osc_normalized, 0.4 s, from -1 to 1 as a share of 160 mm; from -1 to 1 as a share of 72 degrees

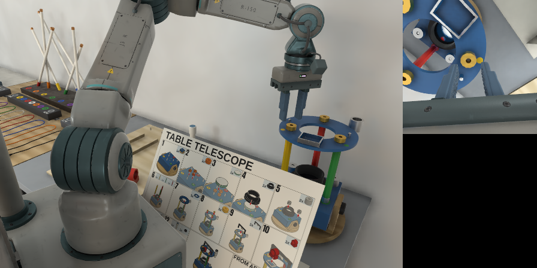R 542 -67 313, -1 0 -100, -92 39 0, 33. Base. Camera -87 -481 619, 56 69 -45, 78 -63 1

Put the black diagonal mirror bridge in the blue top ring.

[-0.133, 0.535, -0.035, 0.000, -0.002, 0.349, 0.40, 0.000, 0.000, 0.000]
